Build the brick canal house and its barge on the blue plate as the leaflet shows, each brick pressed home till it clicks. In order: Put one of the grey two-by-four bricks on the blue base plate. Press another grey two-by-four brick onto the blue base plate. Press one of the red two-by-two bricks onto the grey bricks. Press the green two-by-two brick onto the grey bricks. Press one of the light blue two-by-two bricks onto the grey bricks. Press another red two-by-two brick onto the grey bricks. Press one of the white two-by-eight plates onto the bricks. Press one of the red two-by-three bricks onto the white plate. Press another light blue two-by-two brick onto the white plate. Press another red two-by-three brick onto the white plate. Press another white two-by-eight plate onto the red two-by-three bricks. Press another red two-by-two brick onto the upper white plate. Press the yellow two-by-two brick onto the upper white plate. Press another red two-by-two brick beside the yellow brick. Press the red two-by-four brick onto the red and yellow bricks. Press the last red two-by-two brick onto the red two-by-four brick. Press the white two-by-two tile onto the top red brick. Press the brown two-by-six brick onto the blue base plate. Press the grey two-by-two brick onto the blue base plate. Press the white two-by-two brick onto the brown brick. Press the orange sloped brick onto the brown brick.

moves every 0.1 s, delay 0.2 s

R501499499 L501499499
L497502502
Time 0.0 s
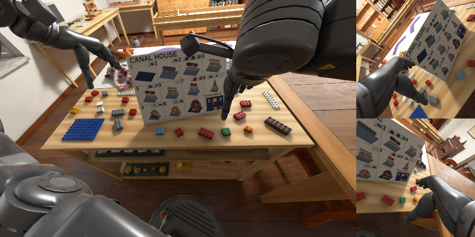C551 R534559316500600500542500591096t515488623i521606624m504606625r487607622l472604602e598518265 L441546341500600500458500409096t515512623i521394624m504394625r487393622l472396602e378547289 E525542

L491507508
L484513516
R500499499 L477519524
L472523528
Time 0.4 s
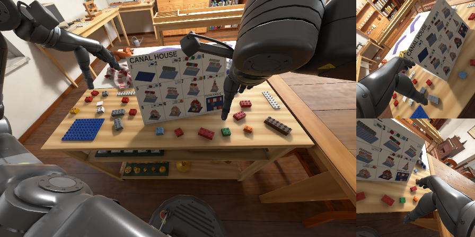C551 R535559316500600500542500591096t515488623i521606624m504606625r487607622l472604602e598518265 L437550345500600500458500409096t515512623i521394624m504394625r487393622l472396602e379554291 E525542

L470524529
L472523528
L474521526
L479517521
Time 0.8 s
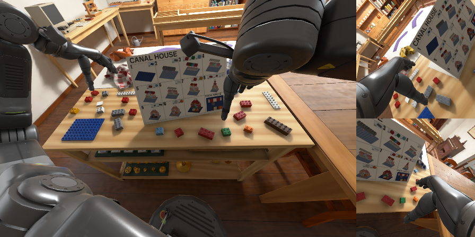C551 R534559316500600500542500591096t515488623i521606624m504606625r487607622l472604602e598518264 L425560357501600499458500409096t515512623i521394624m504394625r487393622l472396602e382567293 E525542

L484513516
L491506509
hold
L500499499
